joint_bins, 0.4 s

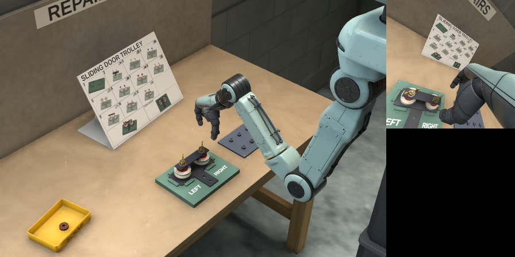R joints 1 8 125 -11 -97 13, 574 -25 190, 0 0 -100, 95 -32 0, 43, tips 19 13 148, 19 99 150, 8 53 90, -13 48 80. Torso joints 778. Base. Camera -394 1164 1390, 51 -60 -62, -75 -66 1

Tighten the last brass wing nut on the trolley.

127 129 133 127 122 127 96 128 128 128 128 128 128 128 128 128 128 128 128 128 128 128 128
